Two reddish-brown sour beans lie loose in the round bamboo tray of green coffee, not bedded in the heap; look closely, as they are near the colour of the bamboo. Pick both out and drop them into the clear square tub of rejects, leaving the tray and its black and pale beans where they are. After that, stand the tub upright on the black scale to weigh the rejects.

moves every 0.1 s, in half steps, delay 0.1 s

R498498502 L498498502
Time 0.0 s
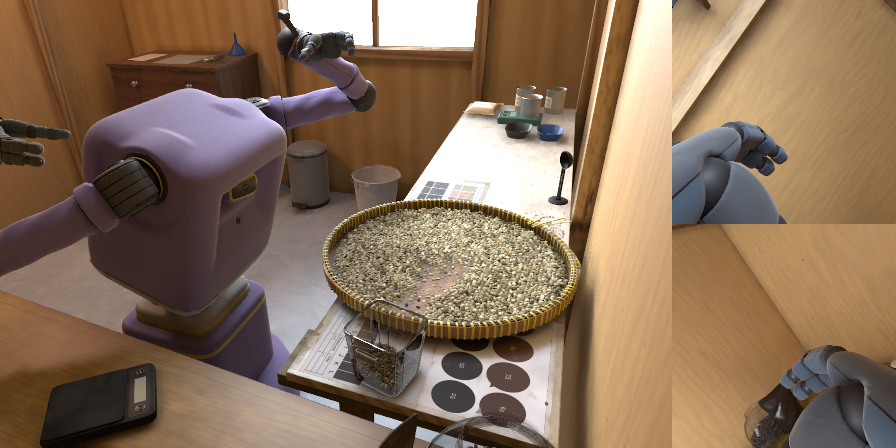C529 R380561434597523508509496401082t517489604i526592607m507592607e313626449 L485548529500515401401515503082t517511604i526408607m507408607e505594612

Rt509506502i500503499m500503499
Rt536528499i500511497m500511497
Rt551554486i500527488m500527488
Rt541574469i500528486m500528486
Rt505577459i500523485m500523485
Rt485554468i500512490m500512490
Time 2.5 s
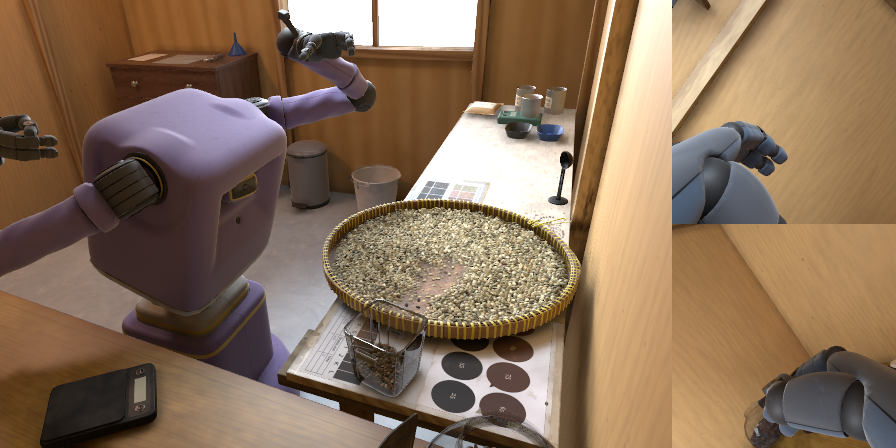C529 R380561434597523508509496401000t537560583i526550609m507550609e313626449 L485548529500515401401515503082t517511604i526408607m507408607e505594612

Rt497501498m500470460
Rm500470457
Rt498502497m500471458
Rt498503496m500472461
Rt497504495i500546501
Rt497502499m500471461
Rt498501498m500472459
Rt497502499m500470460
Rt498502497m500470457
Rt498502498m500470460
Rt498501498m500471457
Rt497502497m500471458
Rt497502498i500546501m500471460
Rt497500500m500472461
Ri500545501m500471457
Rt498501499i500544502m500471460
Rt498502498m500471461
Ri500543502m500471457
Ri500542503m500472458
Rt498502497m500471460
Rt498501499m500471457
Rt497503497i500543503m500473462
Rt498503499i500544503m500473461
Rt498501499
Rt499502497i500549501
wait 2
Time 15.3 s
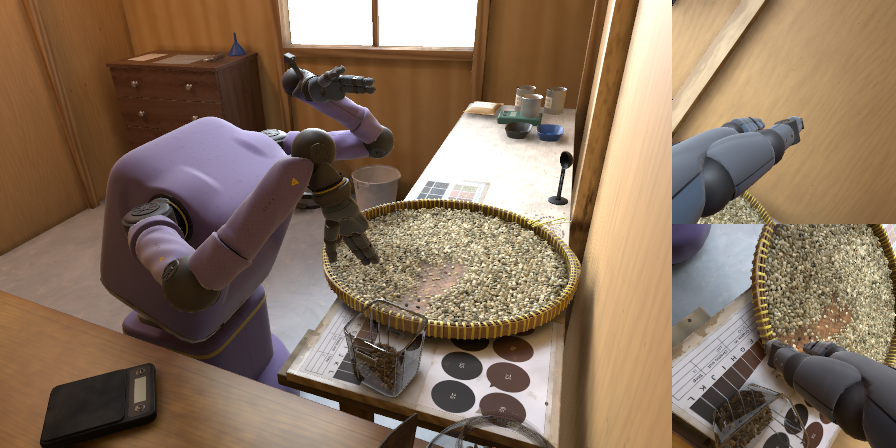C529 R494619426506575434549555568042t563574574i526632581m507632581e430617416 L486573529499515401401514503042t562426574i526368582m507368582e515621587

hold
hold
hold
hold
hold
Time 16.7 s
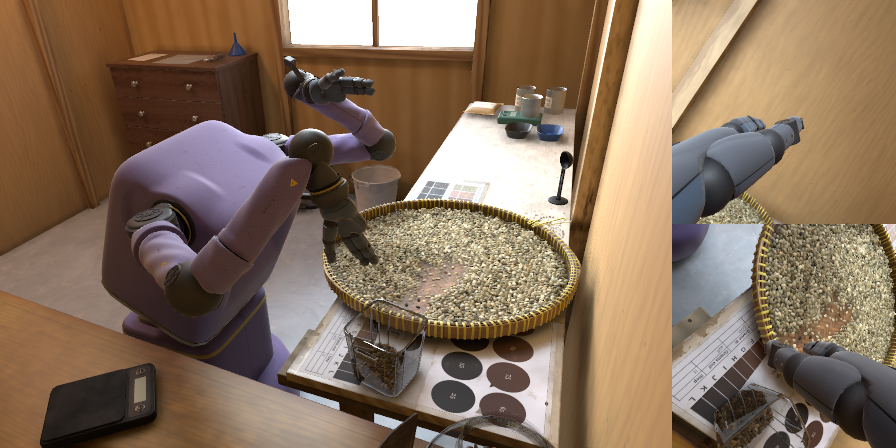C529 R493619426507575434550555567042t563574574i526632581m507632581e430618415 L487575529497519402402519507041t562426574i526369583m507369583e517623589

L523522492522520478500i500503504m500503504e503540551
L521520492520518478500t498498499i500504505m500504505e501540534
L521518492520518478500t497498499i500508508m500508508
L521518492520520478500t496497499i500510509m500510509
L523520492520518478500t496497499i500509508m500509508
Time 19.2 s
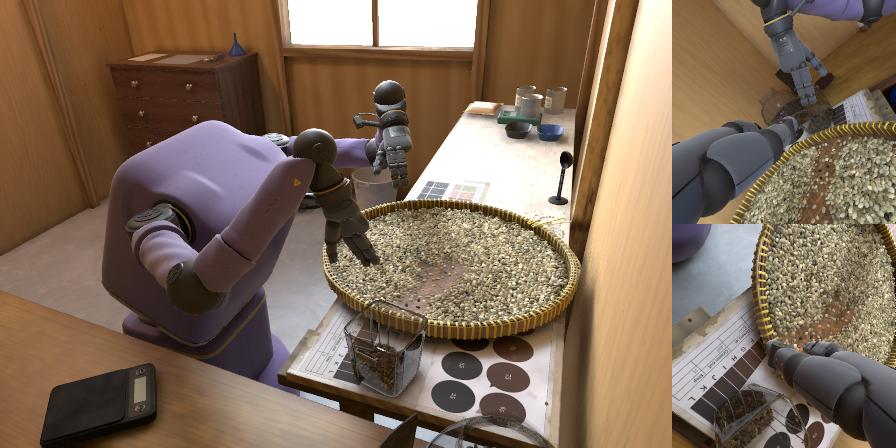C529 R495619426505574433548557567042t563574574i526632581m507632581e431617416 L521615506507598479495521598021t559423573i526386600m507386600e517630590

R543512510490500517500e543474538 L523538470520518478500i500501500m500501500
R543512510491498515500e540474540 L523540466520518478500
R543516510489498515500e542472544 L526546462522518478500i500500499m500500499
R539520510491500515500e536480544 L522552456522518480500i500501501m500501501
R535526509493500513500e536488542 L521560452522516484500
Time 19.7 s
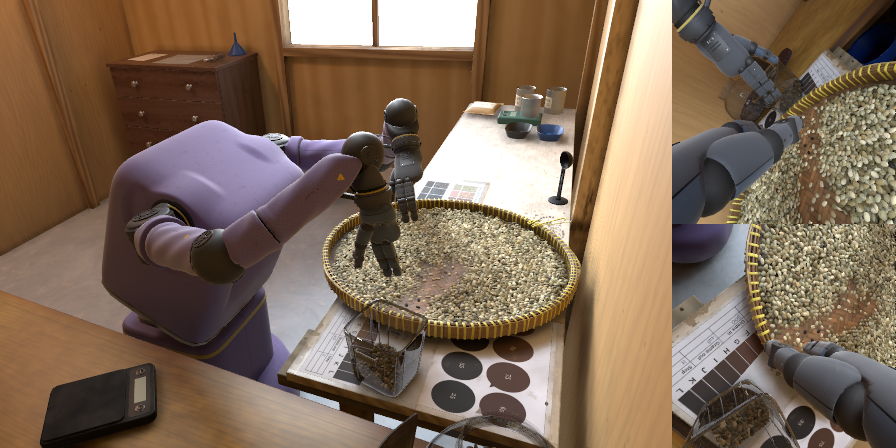C529 R507623428494567426537570561042t563574574i526632581m507632581e441609426 L529627497526597497515499599024t562425573i526385598m507385598e515628580

R529532507493500511500e529498535 L515560449519510492500
R522534506493500509500e523502528 L509554451514506497500i500501501m500501501
R514536505495500508500e518508520 L502548454510502499500
R510536503497500506500 L500546458508500503500
R508534503498500504500 L499538464508500503500e476498456
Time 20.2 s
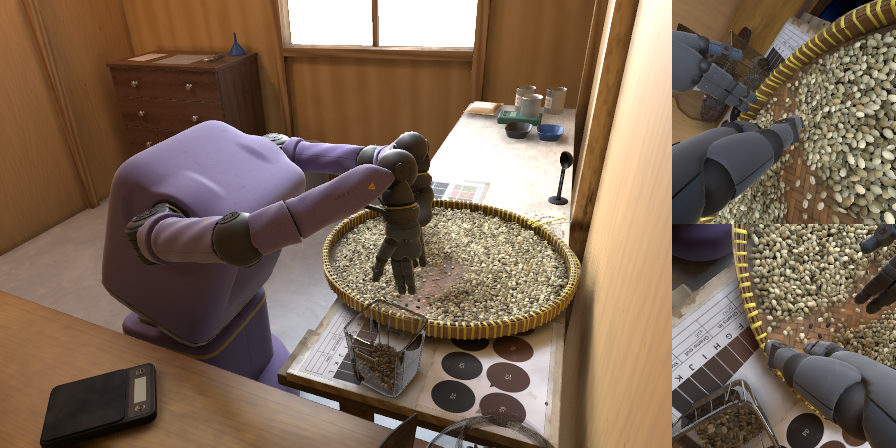C529 R514633430487561422530578556042t563574574i526632581m507632581e448607434 L533644484533594510523482596023t563425573i526387600m507387600e510628566

R506528505498500504500 L500528474506500503500e481488466
R500514504 L499512488e490492481
R498504502 L498504498500500500500
R498498502
hold
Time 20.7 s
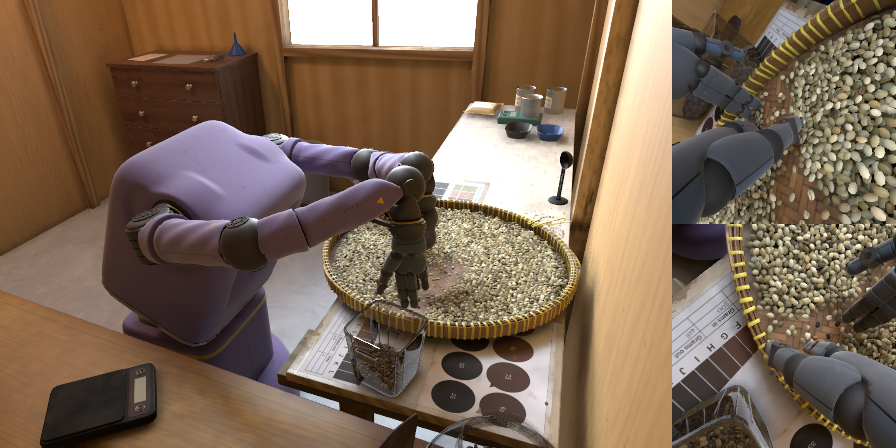C529 R516639430485560421527579555042t563574574i526632581m507632581e449610435 L533651477531594514524478595023t563425573i526387600m507387600e507627559

hold
hold
L498494504
hold
L496494504
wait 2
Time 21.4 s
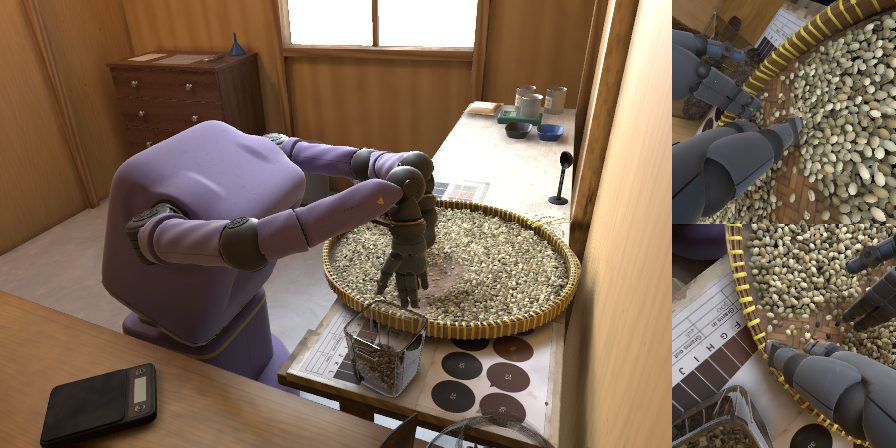C529 R516639430485560421527579555042t563574574i526632581m507632581e449610435 L533650477531594514524478595023t563425573i526387600m507387600e507627559

hold
R496500500506500497500 L498498502494500501500
R496502498515500493500 L498500502488500503500
R496504496519500490500 L496502502484500504500
R496506498523500488500 L496502500481500506500
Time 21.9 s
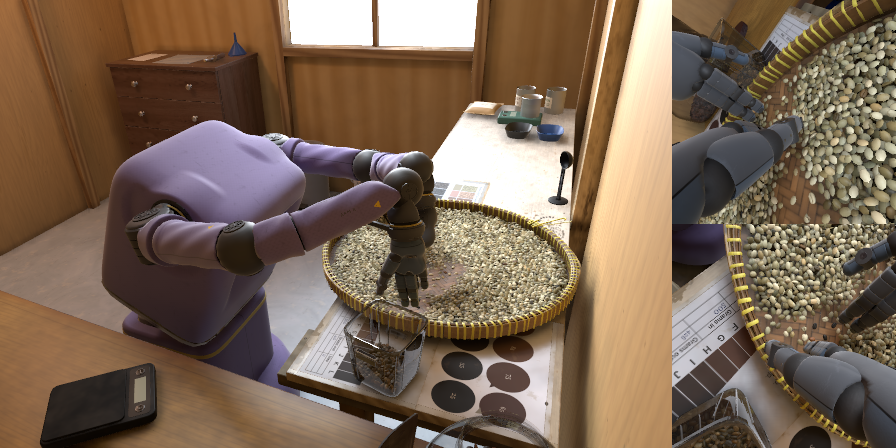C529 R516640430487566426530574560042t563574574i526632581m507632581e448611433 L533651477529595508524484596023t563425573i526387600m507387600e508628561

R496508498525500488500 L496504502481500506500
R496510498527500488500 L496504500479500506500
R498512498527500486500 L496506500477500506500
R498512498527502486500 L494506499477500508500
R498512502525502488500 L494504497479500508500
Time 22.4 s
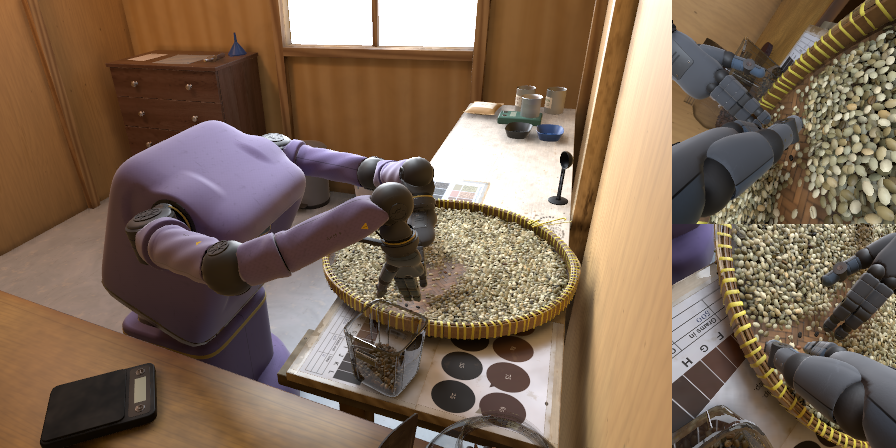C529 R516644429496583445537553576042t563574574i526632581m507632581e443616425 L532653476523597489524505597023t563425573i526387600m507387600e511637568

R498510502523500490500 L496504498481500506500
R498510504521500490500 L496504498484500504500
R498508504517502492500 L496502500486500503500
R498504504510500497500
hold
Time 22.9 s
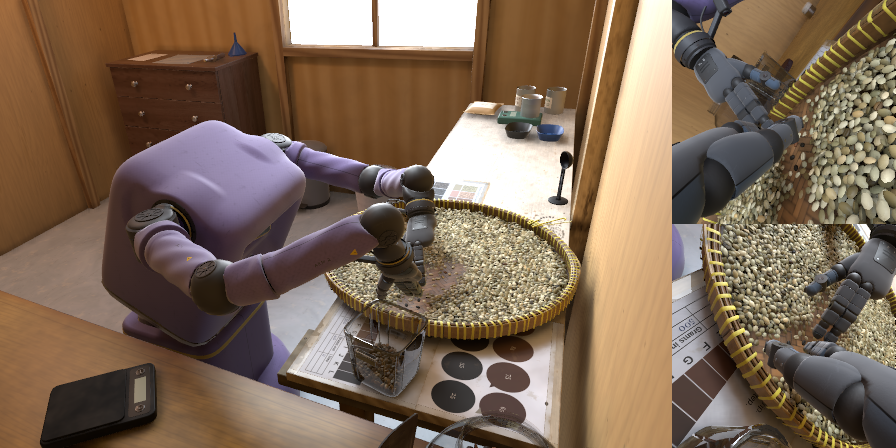C529 R516648430503592462542533584042t563574574i526632581m507632581e438622420 L531654475519595474524521595023t563425573i526387600m507387600e512645573

R498496502500500500500
R498496502
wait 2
R500494502492500503500 L500496500508500499500
R500490502481498508500 L500494500514502497500
R500488502479498510500 L498492500516502496500
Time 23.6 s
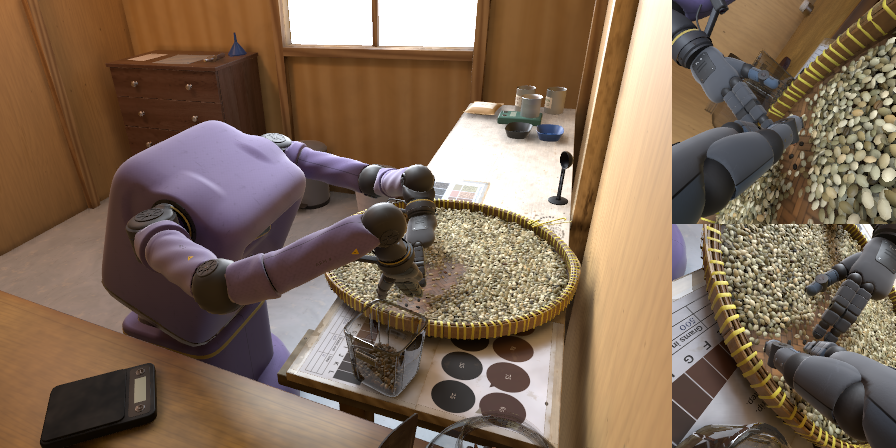C529 R517648429502591459541537583042t563574574i526632581m507632581e439621421 L531654474519596478524517596023t563425573i526387600m507387600e512644572

R502488502479498510500 L500494502518500496500
R502490502479498510500 L500494500518500496500
R502490504479498510500 L500494500518500496500
R499490506479500510500 L500494500518502496500
R499490506479500510500e521482528 L500494500518502496500
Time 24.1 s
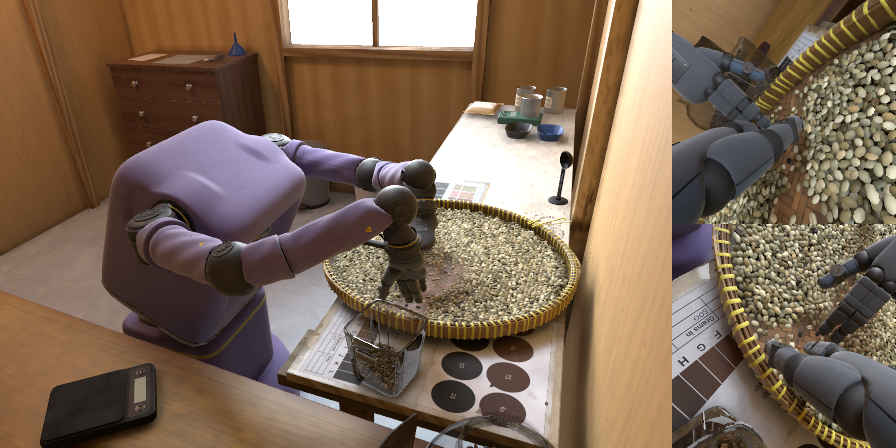C529 R517645429494581441535557574042t563574574i526632581m507632581e444617427 L532653474523597495525499597023t563425573i526387600m507387600e510636565

R501490506479498510500 L498494498518500496500e485462470
R501492506481498510500 L496494498517500494500e485458470
R503494506481500510500 L498494498517500494500e481458468
R501494508481500508500 L498494498516500496500
R499502508485500507500 L500502500510500499500e482482474
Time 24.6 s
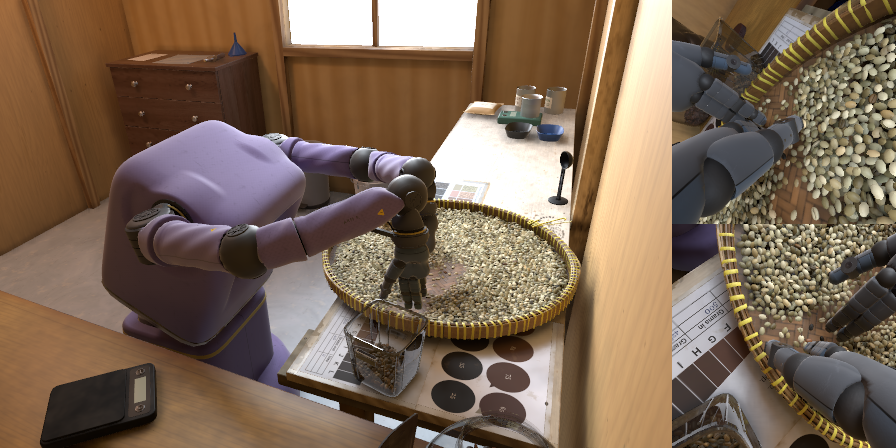C529 R518643430487567427528573562042t563574574i526632581m507632581e449613433 L532652474528595512526481595023t563425573i526387600m507387600e506625558

R500506504 L498510502
R500508504 L498510502
R498508504 L498510502e498500498
R496506502498500500500 L496506502e498496498
R498504502 L498502504e498498498
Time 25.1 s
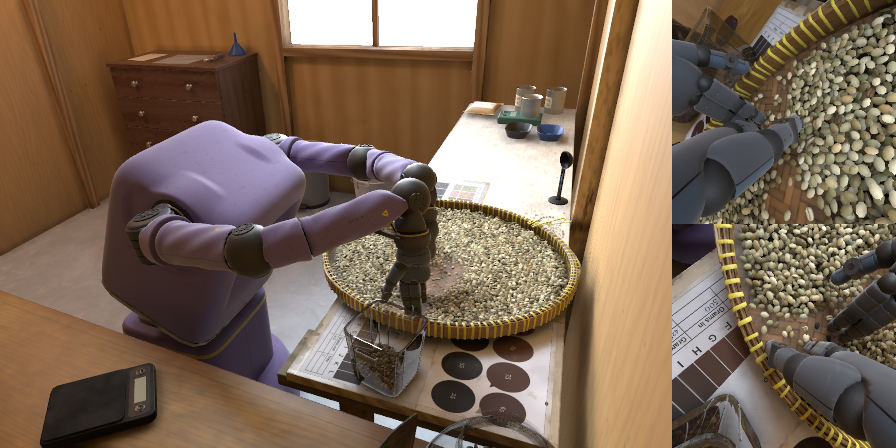C529 R518646431485563424527577558042t563574574i526632581m507632581e451613435 L532655473527595515525478594023t563425573i526387600m507387600e504623556

hold
hold
hold
R497498506502500498500 L496498504
R497500508502500496500
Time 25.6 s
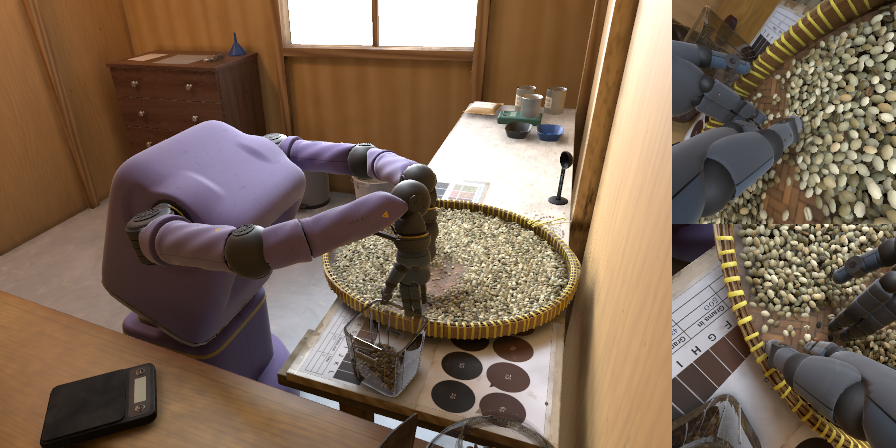C529 R518646431486563423527577558042t563574574i526632581m507632581e451614435 L532656473527595514526478594023t563425573i526387600m507387600e505622556

R497500508504500496500 Le496494496
R497500508504500496500
R497502508505500494500
R499502508505500494500 L498500504
R499502508505500494500
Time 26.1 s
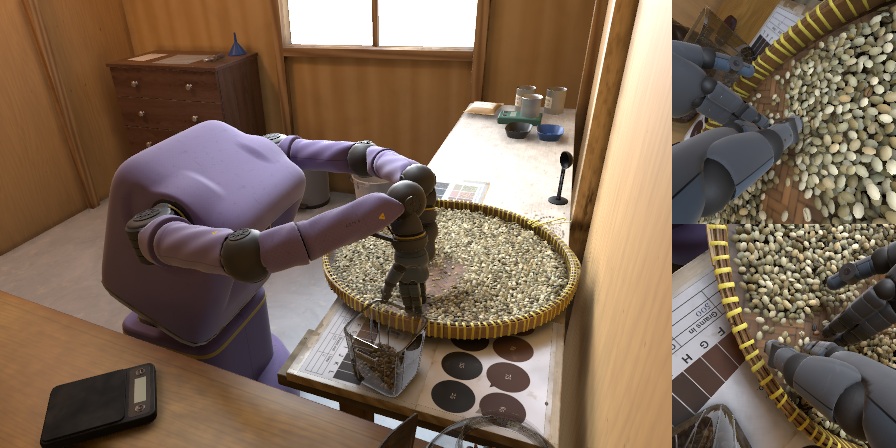C529 R518647432488567426530573561042t563574574i526632581m507632581e450615433 L532656473527595514526478594023t563425573i526387600m507387600e505621557

R499502510504500496500
R497500508504500496500
R497500506 L498500504
R498500504502500498500
hold
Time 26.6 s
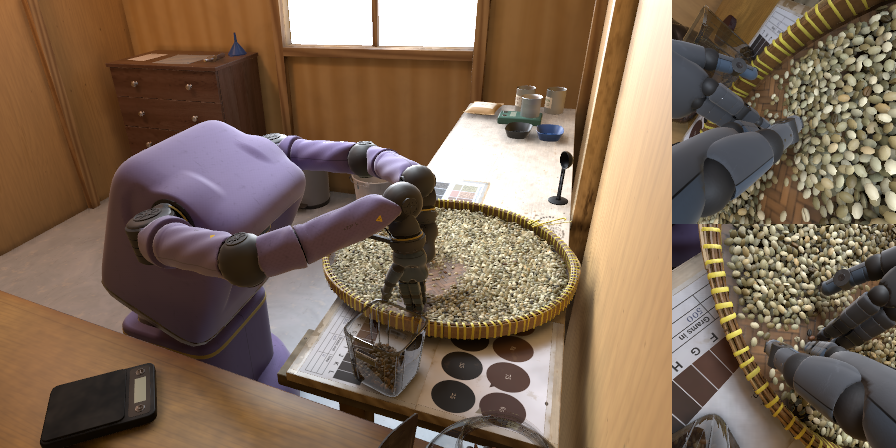C529 R519648434491569429532570564042t563574574i526632581m507632581e449616431 L532656473527595514526478594023t563425573i526387600m507387600e505621557

hold
hold
hold
hold
hold
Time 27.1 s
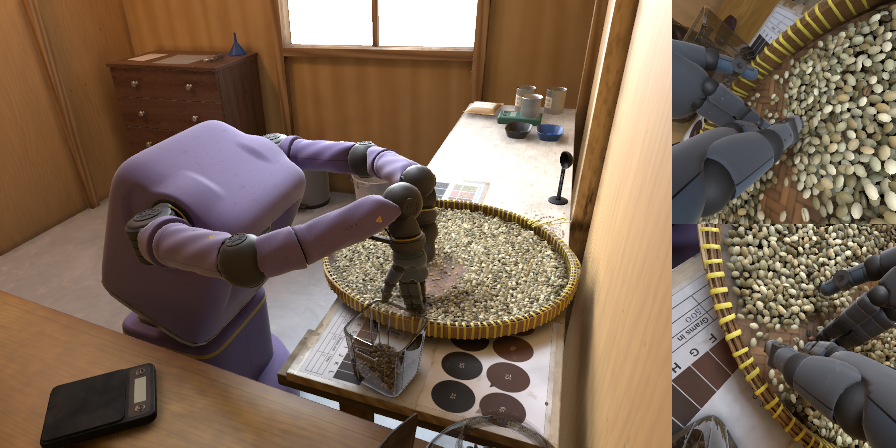C529 R519649434491570429532569564042t563574574i526632581m507632581e448616431 L532657473527595514526479594023t563425573i526387600m507387600e505621557

hold
hold
hold
hold
Ri500499500
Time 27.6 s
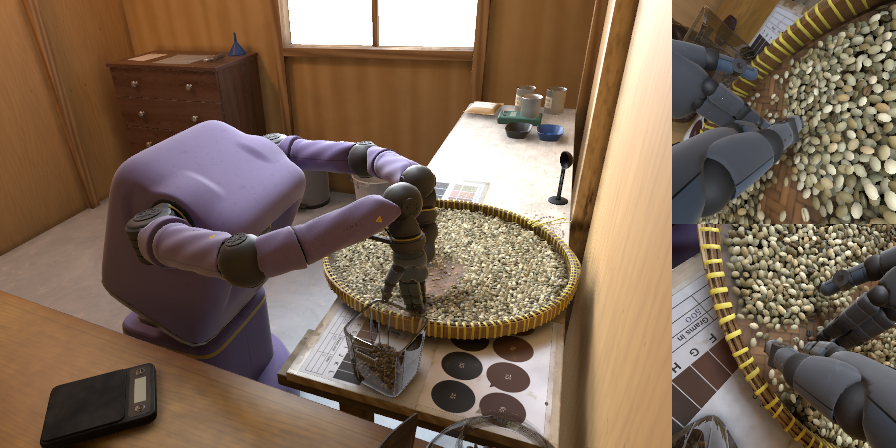C529 R519649434491570429532569564042t563574574i526632581m507632581e448616431 L532657473527595514526479594023t563425573i526387600m507387600e505622557

hold
hold
hold
hold
hold
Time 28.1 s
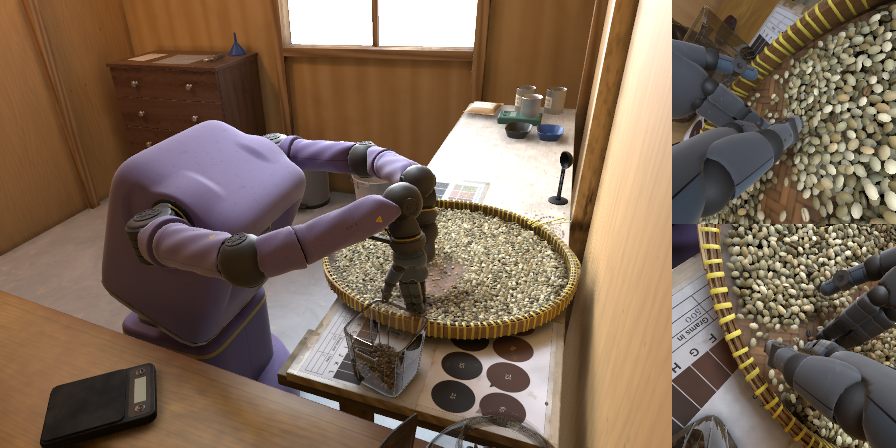C529 R519649434491570429532569564042t563574574i526632581m507632581e448616431 L532657473527595514526479594023t563425573i526387600m507387600e505622557

hold
hold
hold
hold
hold
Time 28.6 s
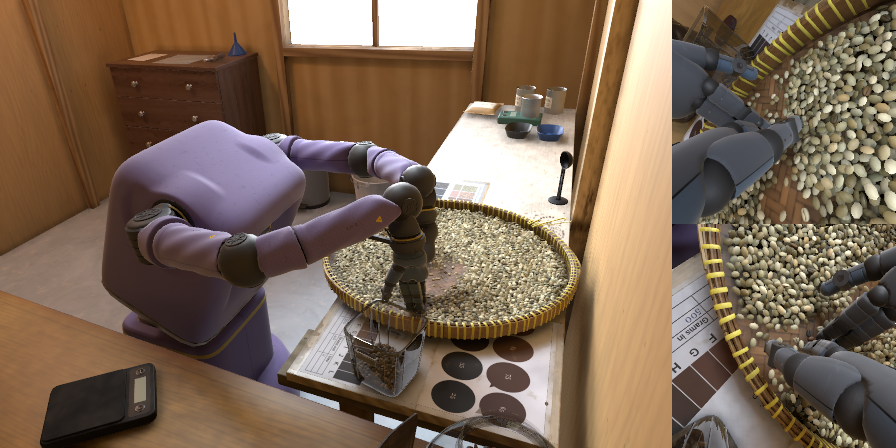C529 R519649434491570429532569564042t563574574i526632581m507632581e448616431 L532657473527595514526479594023t563425573i526387600m507387600e505622557

hold
hold
Li500501500
hold
hold
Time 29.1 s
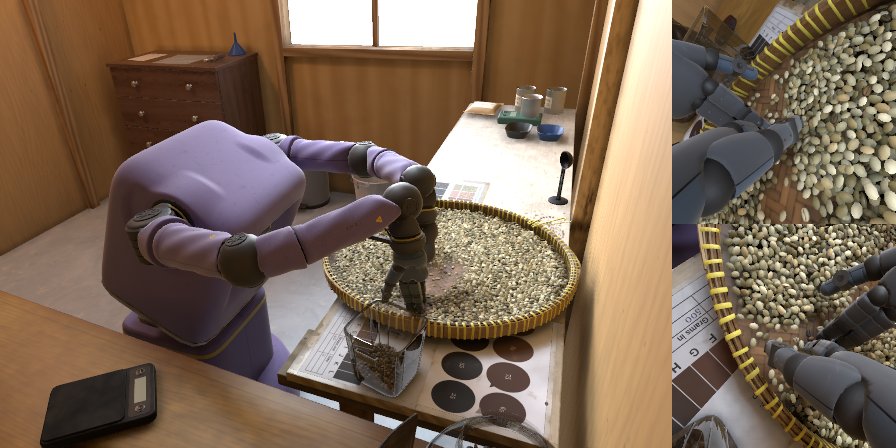C529 R519649434491570429532569564042t563574574i526632581m507632581e448616431 L532657473527595514526479594023t563425573i526387600m507387600e505621557

Ri500500501
hold
hold
hold
hold
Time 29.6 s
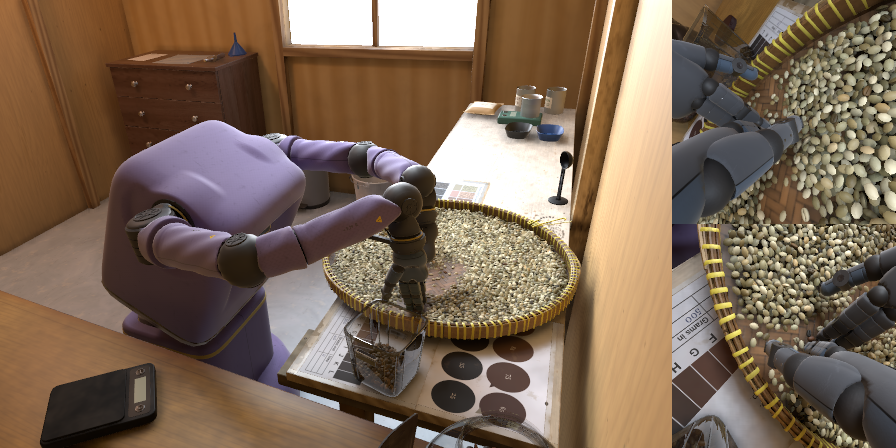C529 R519649434491570429532569564042t563574574i526632582m507632582e448616431 L532657473527595514526478594023t563425573i526387600m507387600e505622557

hold
Ri500500499
hold
hold
hold
